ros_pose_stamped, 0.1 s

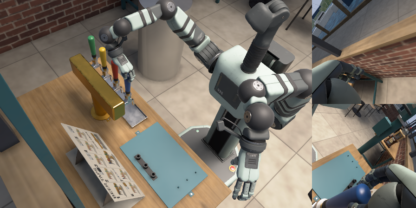R 468 -310 377, 0 0 -100, -13 99 0, 25, tips 13 21 104, 20 59 105, 5 59 105, -8 34 52. L 498 301 542, 1 0 -100, -66 -75 -1, 81, tips 13 10 103, 18 -89 104, 3 -89 105, -11 -90 102. Base. Camera 862 337 1237, -39 -43 -81, -80 60 7
right_pose: {position: {x: 0.4677, y: -0.3096, z: 0.3770}, orientation: {x: -0.064, y: 0.998, z: 0.000, w: 0.000}}
right_gripper: {position: 0.0253}
right_thumb: {thumb_x: 0.0127, thumb_y: 0.0211, thumb_z: 0.1042}
right_index: {index_x: 0.0198, index_y: 0.0594, index_z: 0.1051}
right_middle: {middle_x: 0.0053, middle_y: 0.0586, middle_z: 0.1048}
right_ring: {ring_x: -0.0081, ring_y: 0.0340, ring_z: 0.0522}
left_pose: {position: {x: 0.4985, y: 0.3012, z: 0.5422}, orientation: {x: -0.935, y: 0.353, z: -0.004, w: 0.001}}
left_gripper: {position: 0.0806}
left_thumb: {thumb_x: 0.0126, thumb_y: 0.0103, thumb_z: 0.1033}
left_index: {index_x: 0.0177, index_y: -0.0890, index_z: 0.1043}
left_middle: {middle_x: 0.0034, middle_y: -0.0895, middle_z: 0.1053}
left_ring: {ring_x: -0.0106, ring_y: -0.0901, ring_z: 0.1021}
base: {forward: 0.0000, left: 0.0000, turn_left: 0.000}

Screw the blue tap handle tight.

right_pose: {position: {x: 0.4675, y: -0.3084, z: 0.3772}, orientation: {x: 0.024, y: 1.000, z: 0.001, w: 0.000}}
right_gripper: {position: 0.0093}
right_thumb: {thumb_x: 0.0147, thumb_y: 0.0436, thumb_z: 0.0972}
right_index: {index_x: 0.0188, index_y: 0.0470, index_z: 0.1022}
right_middle: {middle_x: 0.0048, middle_y: 0.0471, middle_z: 0.1013}
right_ring: {ring_x: -0.0081, ring_y: 0.0340, ring_z: 0.0506}
left_pose: {position: {x: 0.4986, y: 0.3023, z: 0.5420}, orientation: {x: -0.935, y: 0.353, z: -0.004, w: 0.001}}
base: {forward: 0.0001, left: 0.0000, turn_left: 0.000}
